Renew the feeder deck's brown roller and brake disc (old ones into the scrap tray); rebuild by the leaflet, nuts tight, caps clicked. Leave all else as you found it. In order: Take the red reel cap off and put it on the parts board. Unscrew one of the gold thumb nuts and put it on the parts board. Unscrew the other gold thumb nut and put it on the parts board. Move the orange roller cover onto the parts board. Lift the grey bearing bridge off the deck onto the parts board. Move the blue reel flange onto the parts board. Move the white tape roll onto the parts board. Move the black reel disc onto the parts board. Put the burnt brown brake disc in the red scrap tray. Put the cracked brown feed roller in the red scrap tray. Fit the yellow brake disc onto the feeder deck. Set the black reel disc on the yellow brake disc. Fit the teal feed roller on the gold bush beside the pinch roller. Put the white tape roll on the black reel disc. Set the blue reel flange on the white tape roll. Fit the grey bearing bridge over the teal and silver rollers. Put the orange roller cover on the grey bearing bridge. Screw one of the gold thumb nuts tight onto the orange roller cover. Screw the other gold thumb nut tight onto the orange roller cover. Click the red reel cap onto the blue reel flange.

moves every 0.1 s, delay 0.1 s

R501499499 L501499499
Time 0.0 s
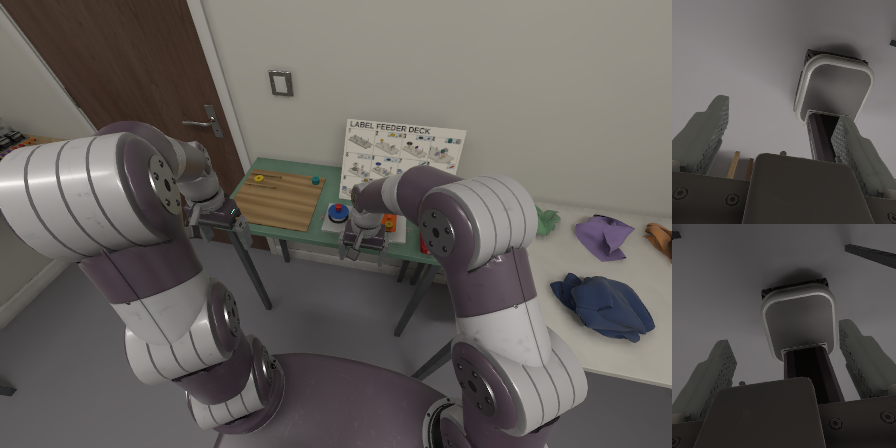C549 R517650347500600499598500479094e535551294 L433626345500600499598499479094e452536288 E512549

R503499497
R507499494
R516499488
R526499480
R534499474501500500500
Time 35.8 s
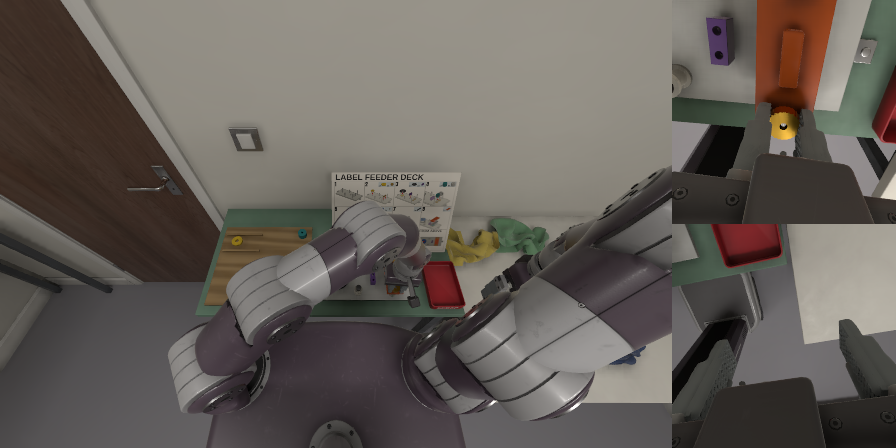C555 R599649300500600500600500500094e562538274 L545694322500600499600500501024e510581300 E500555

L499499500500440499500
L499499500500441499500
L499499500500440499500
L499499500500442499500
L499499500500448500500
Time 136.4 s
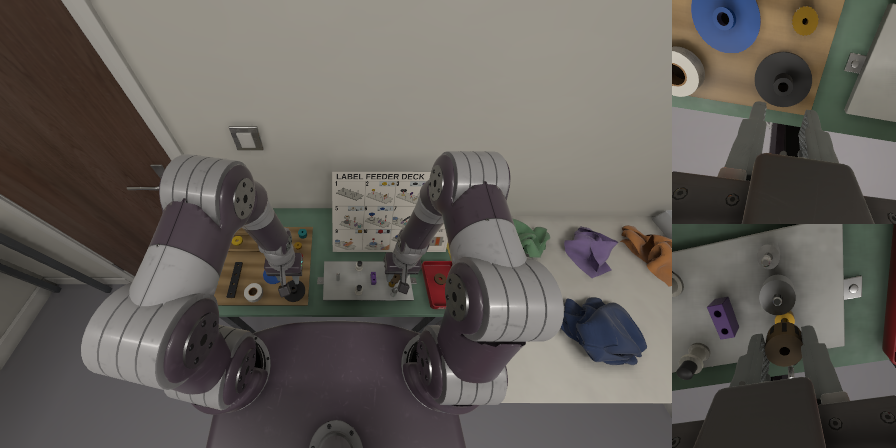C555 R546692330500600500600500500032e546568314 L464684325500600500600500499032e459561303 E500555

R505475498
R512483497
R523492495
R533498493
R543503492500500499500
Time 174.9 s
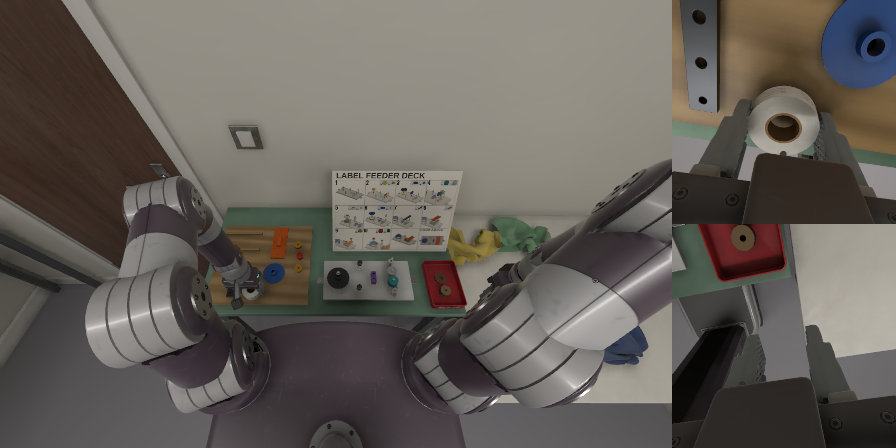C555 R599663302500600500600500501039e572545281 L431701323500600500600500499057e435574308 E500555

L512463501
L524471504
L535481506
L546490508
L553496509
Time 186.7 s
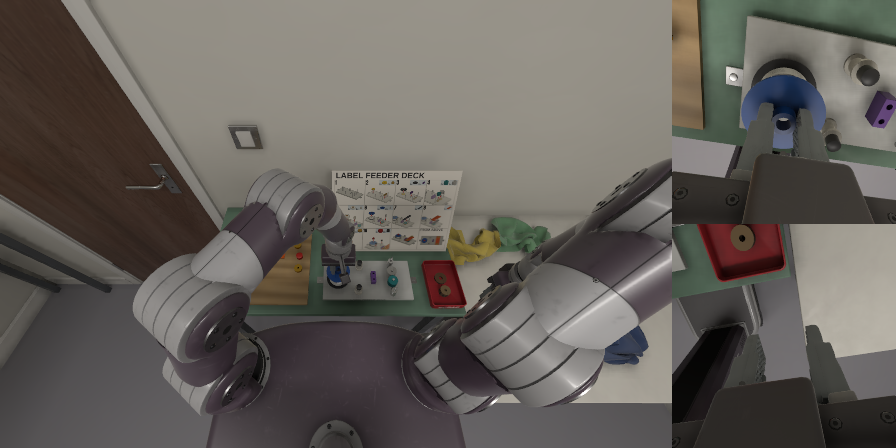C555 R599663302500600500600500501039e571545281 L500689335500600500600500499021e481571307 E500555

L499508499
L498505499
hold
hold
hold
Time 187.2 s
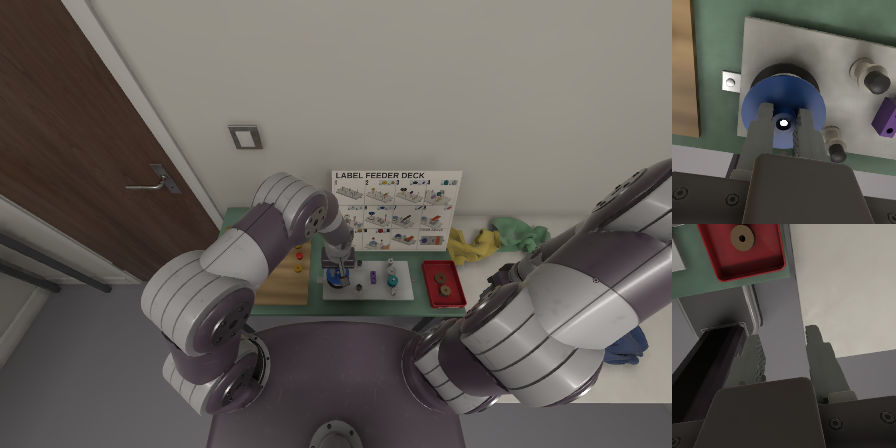C555 R599663302500600500600500501039e571545281 L500693335500600500600500499021e481574308 E500555

L500502499
L500506499
L499508499
L499507500
L499504500
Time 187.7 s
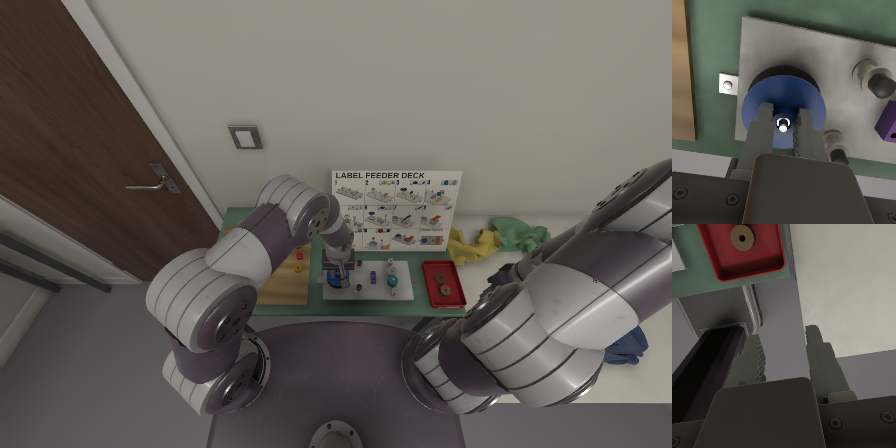C555 R599663302500600500600500501039e571545281 L500695335500600500600500499021e482576309 E500555

hold
hold
L499501499500500499510
L499501499500500499509
hold
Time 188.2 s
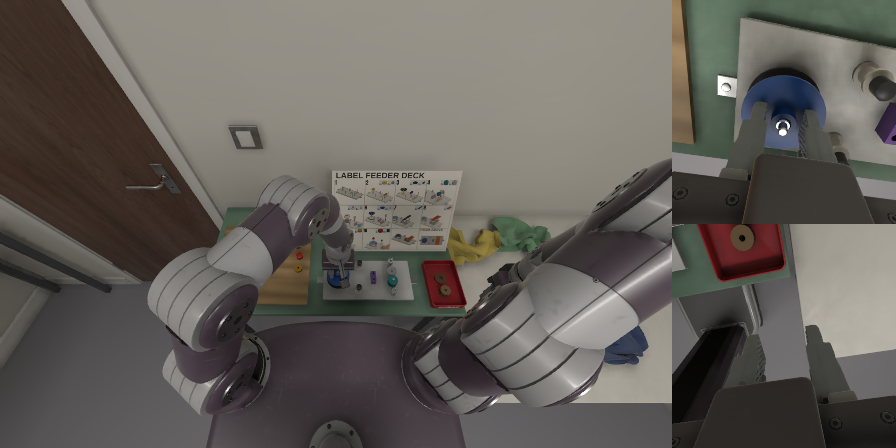C555 R599663302500600500600500501039e571545281 L500696335500600500600500499031e482577309 E500555

hold
L499496499
L498491499
L499482499
L499473499
L497472499500500500512
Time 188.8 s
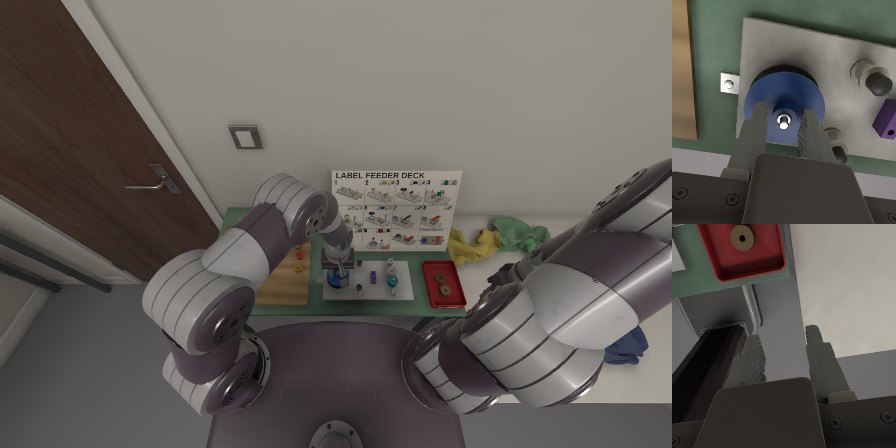C555 R599663302500600500600500501039e571545281 L500692335501600500600499499030e481574308 E500555

L492479499
L485488500
L475495500
L464499500
L455500500
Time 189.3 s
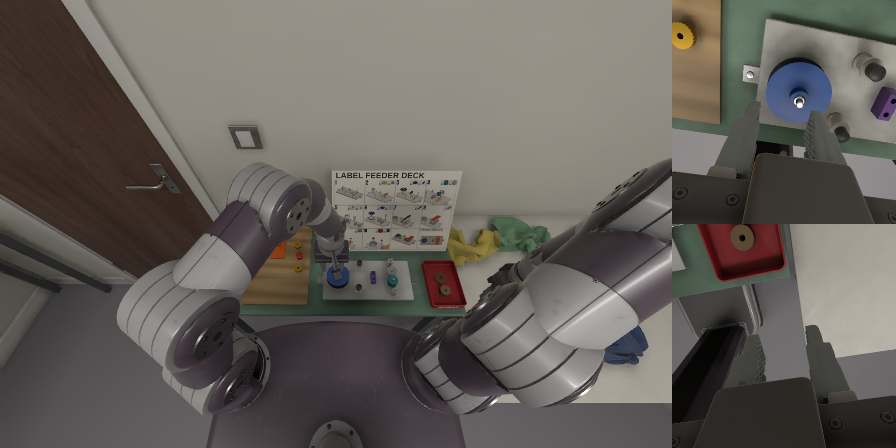C555 R599663302500600500600500501039e571545281 L494683335501600500600499499042e475566305 E500555

L448500499500500501500
L444500499
L443500499
L443499500
L442499500
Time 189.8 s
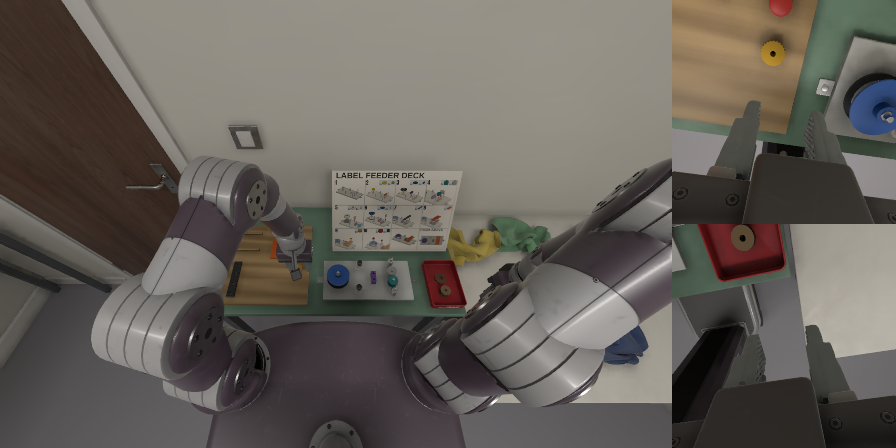C555 R599663302500600500600500501039e571545281 L467683335501600500600499499042e460563306 E500555

L442500499
L442500499
L442500499
L443502500
L445506500
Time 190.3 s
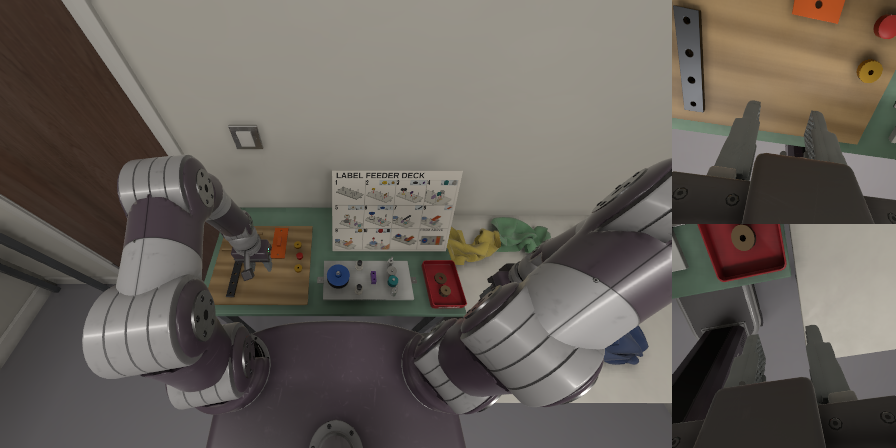C555 R599663302500600500600500501039e572545281 L438683335502600500600498499042e442563306 E500555

L450513499
L459520499500500502500
L470524499
L480526499
L489523500
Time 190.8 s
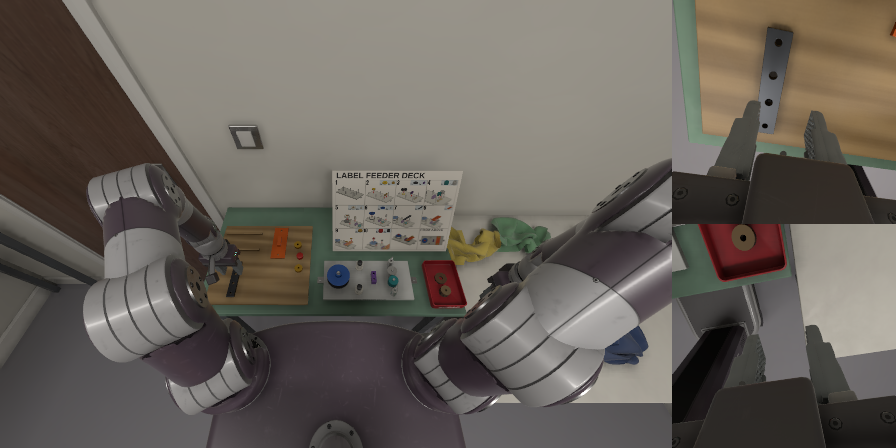C555 R599663302500600500600500501039e572545281 L415691335501600500600499499042e427571309 E500555

L496516500
L499509499
hold
hold
hold
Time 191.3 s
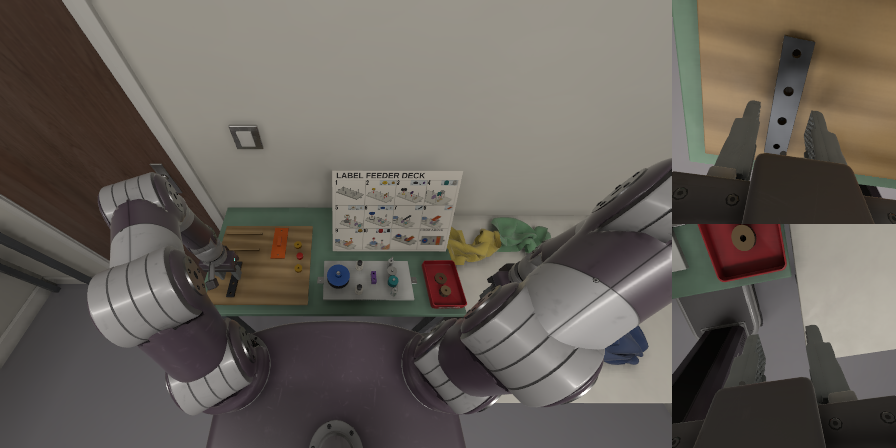C555 R599663302500600500600500501039e572545281 L412699335500600500600500499042e424578312 E500555

hold
hold
L501500500
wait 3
L500502499
L500505499
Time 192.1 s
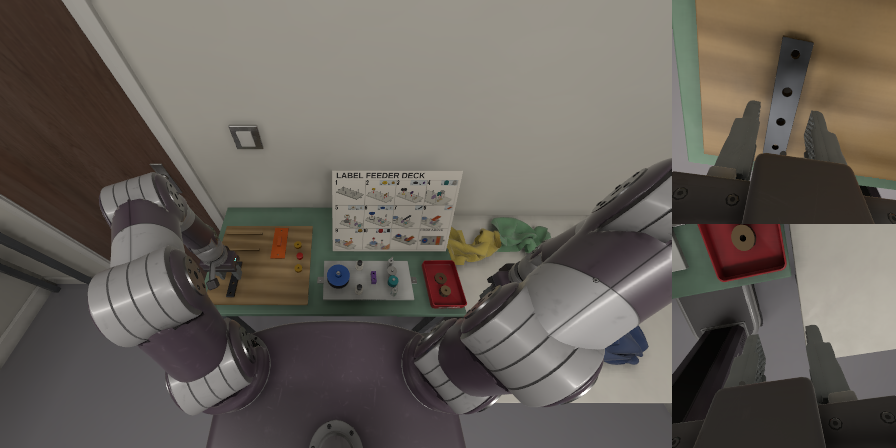C555 R599663302500600500600500501039e572545281 L412699336500600500600500499042e424578312 E500555

L500510499
L500514499
L500512499
L500508500
hold
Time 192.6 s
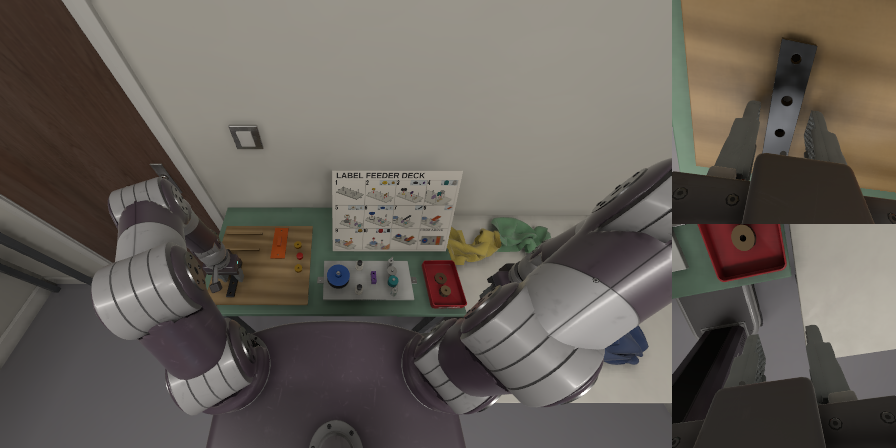C555 R599663302500600500600500501039e572545281 L412705335500600500600500499042e423582314 E500555

L500500499
hold
L500499499500500500460
L500499499500500500460
L500500499500500500473
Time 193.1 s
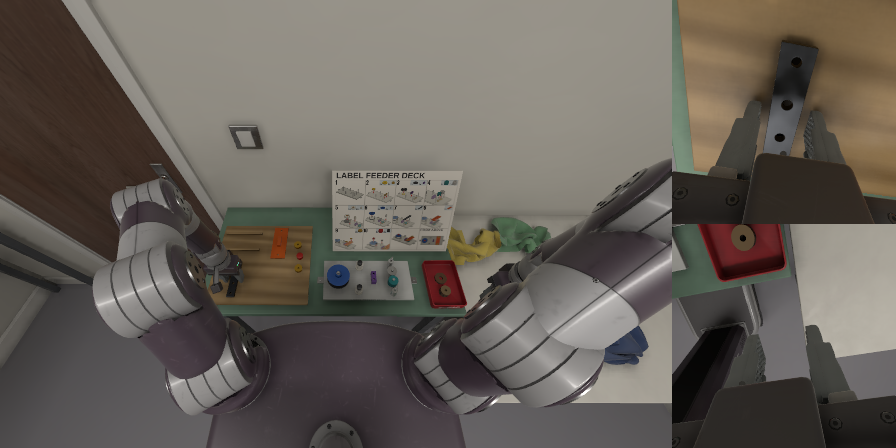C555 R599663302500600500600500501039e572545281 L412706336500600500600500499027e423583315 E500555

hold
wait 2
L500493499
L500485499
L500474500
L501466499
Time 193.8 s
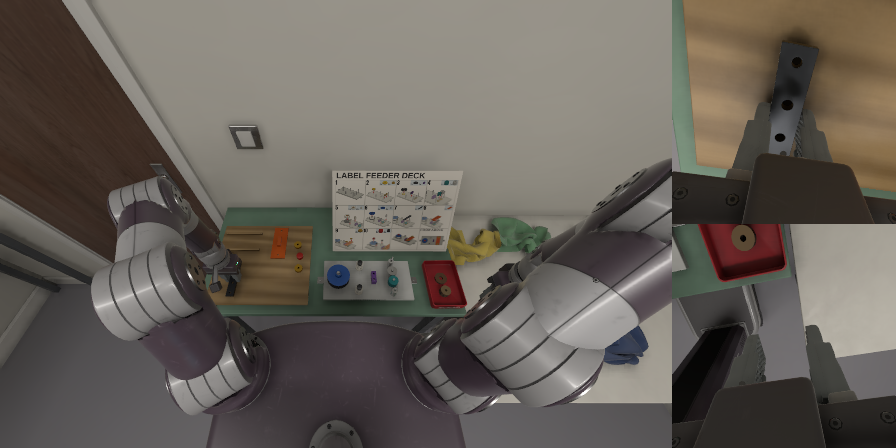C555 R599663302500600500600500501039e572545281 L412703335500600500600500499025e424581313 E500555

L506461499
L514462499
L527470500
L540481500
L550491500
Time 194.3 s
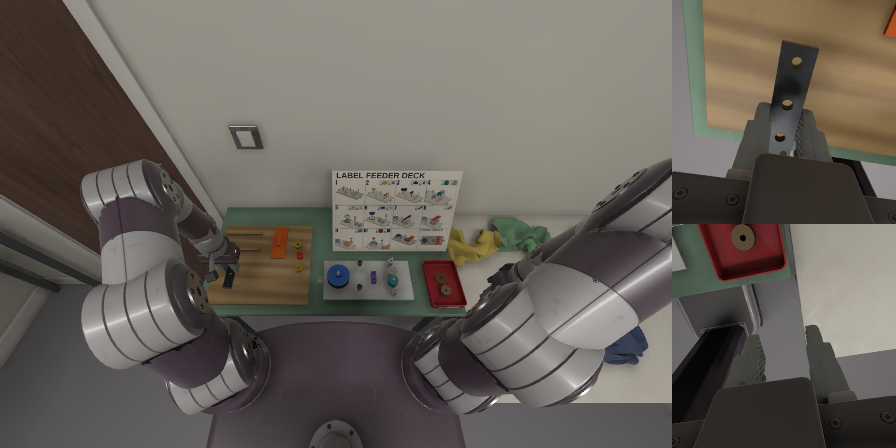C555 R599663302500600500600500501039e572545281 L418685336500600500600500499025e431566307 E500555

L555497499
L557499499
L557499499
L557500499
L557500499
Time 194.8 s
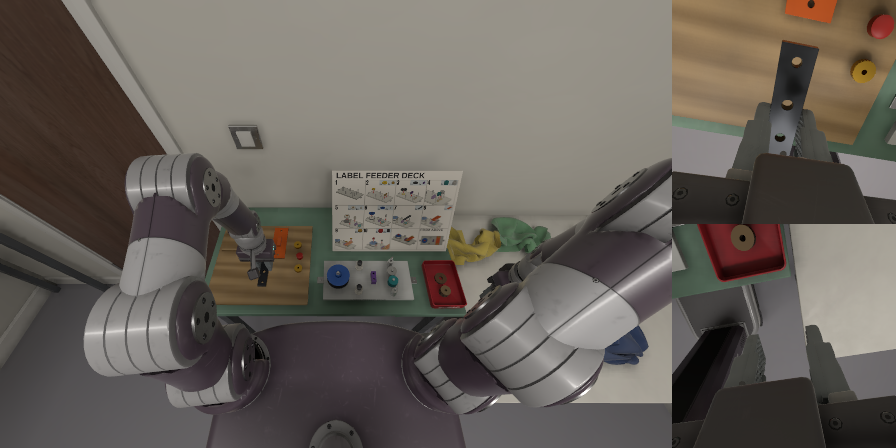C555 R599663302500600500600500501039e571545281 L446682335499600500600501499025e448562307 E500555

L557500499
L557500499500500498500
L557500499
L557499499
L557499498
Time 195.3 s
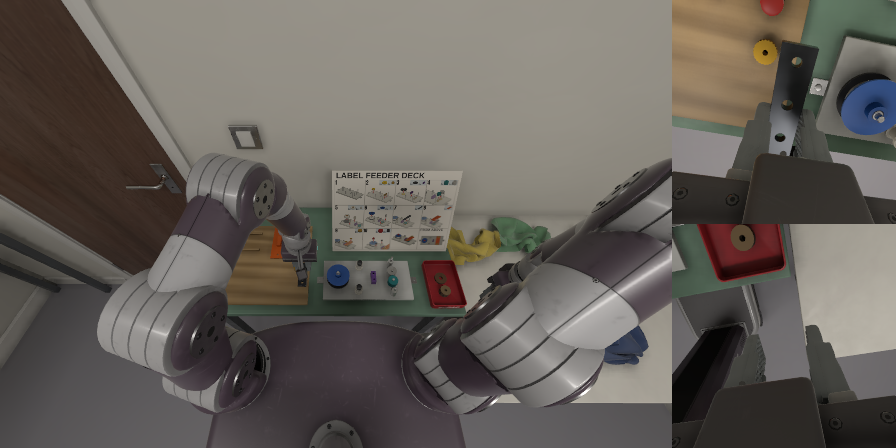C555 R599663302500600500600500501039e571545281 L476683335499600500600501499025e466563306 E500555

L557500499
L557500499
L557500499
L557499499
L556499499
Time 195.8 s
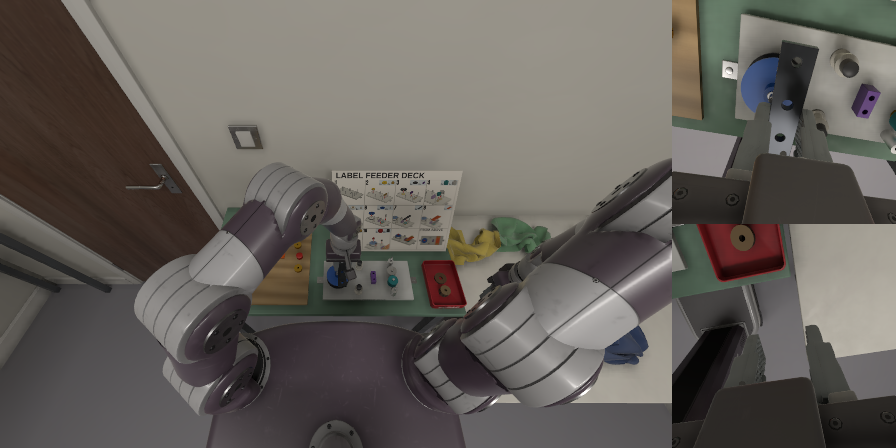C555 R599663302500600500600500501039e571545281 L506683335499600500600501499025e483568305 E500555

L556500499
L555500498
L551502498
L546505499
L533509499
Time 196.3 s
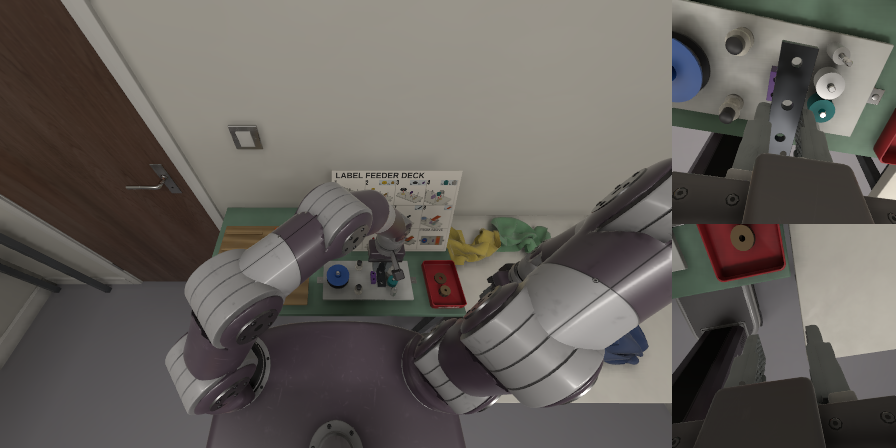C555 R599663302500600500600500501039e571545281 L535683335499600500600501499025e499576303 E500555

L520512499
L509510499
L502507499
hold
hold
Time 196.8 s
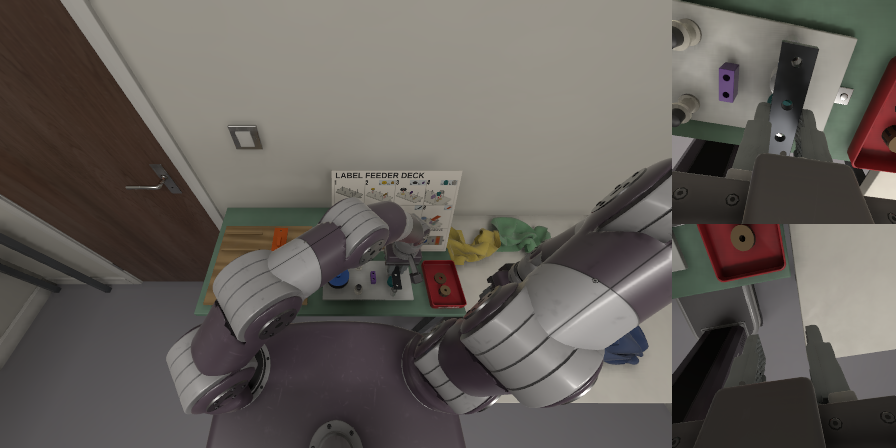C555 R598663302500600500600500501039e571545281 L545688335500600500600500499025e505584304 E500555

hold
hold
hold
L498499499
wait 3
L499501499
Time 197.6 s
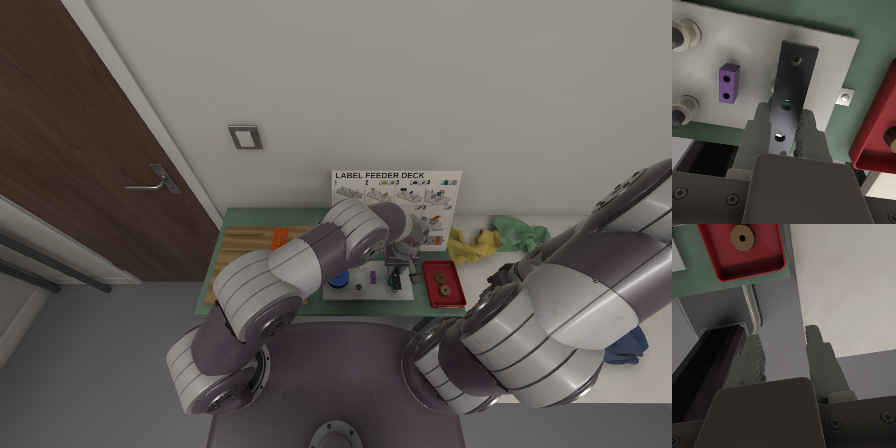C555 R599663302500600500600500501039e571545281 L545688335500600500600500499025e505584304 E500555

L499504498
L499508498
L499510499
L499509500
L499506499
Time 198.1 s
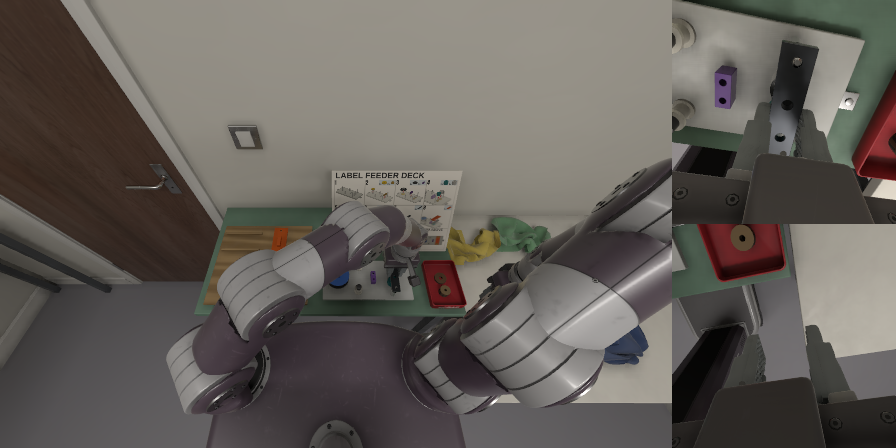C555 R599663302500600500600500501039e571545281 L545692334500600500600500499025e505586304 E500555

L499502499
L499500499
hold
hold
L499502499
L499504499
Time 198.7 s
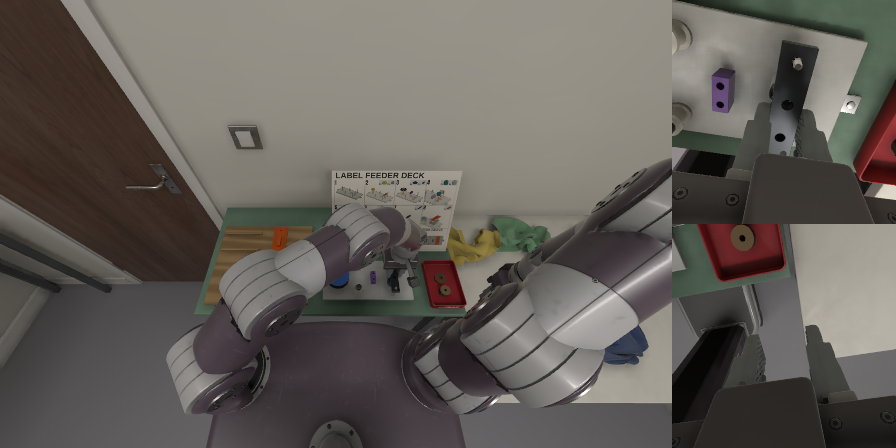C555 R599663302500600500600500501039e571545281 L545694334500600500600500499025e506588305 E500555

L499506499
L499505499
L499503499
hold
hold
L499500499500500499510
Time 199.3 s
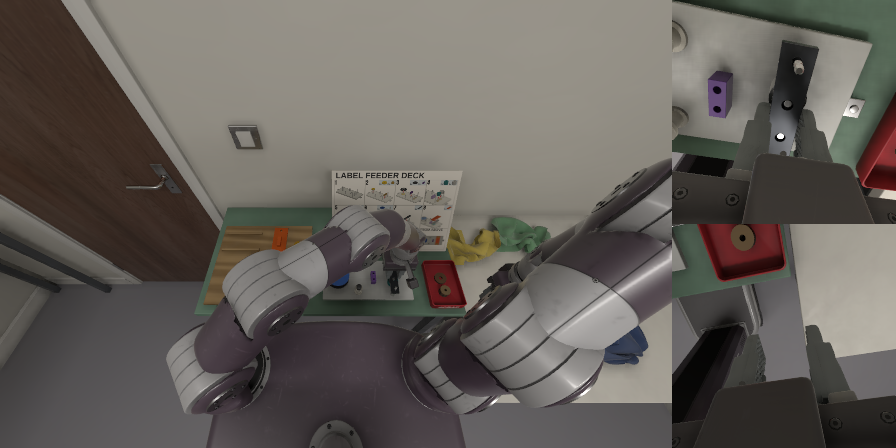C555 R599663302500600500600500501039e571545281 L545696334500600500600500499025e506590305 E500555

L499500499500500499509
hold
L499497500
L499492499
L499487499
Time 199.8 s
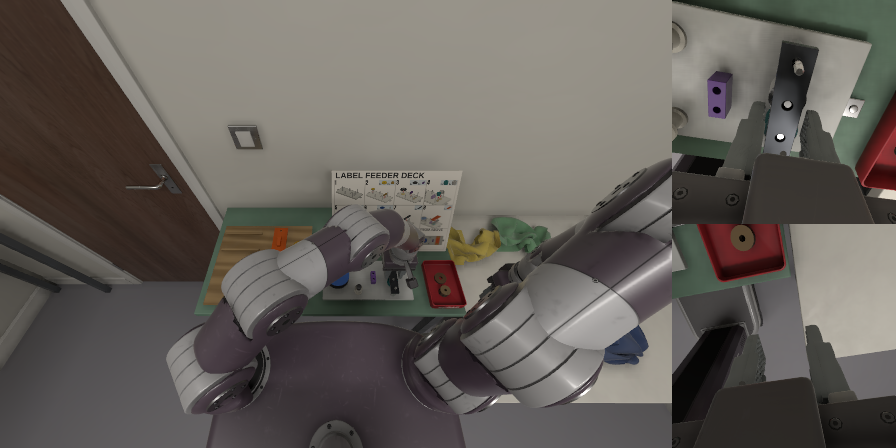C555 R599663302500600500600500501039e571545281 L545696334500600500600500499034e506590305 E500555

L499478499
L499471500500500500496
L495474501
L487482503
L476491507
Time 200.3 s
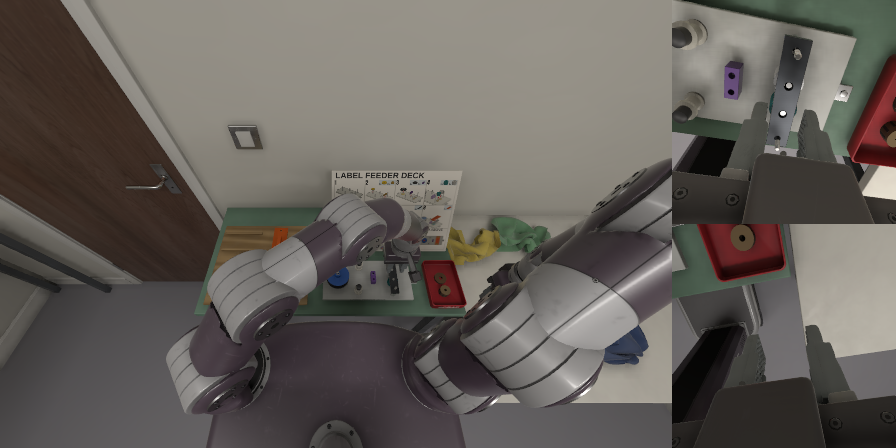C555 R599663302500600500600500501039e571545281 L544685335501600500600499499030e503581304 E500555

L467497512
L457499515
L450499518
L446499519
L446499518501500501500
